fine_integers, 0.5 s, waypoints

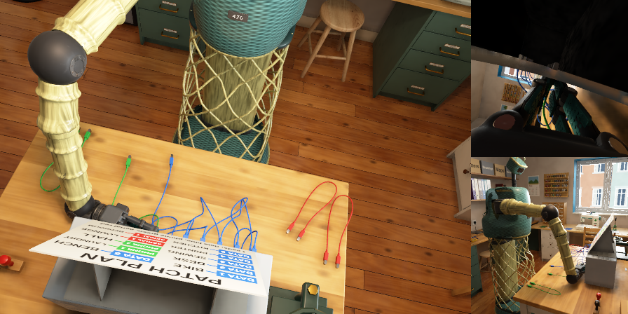R 782 -113 60, 17 99 0, 0 0 -100, 11. Base. Camera 1090 75 1146, -50 1 -86, -19 98 12
78185,-11325,6023,-15689,1332,-1273,1104,0,0,0

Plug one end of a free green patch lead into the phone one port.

78147,-11128,6023,-15686,1358,-1321,3021,-15,1,-3
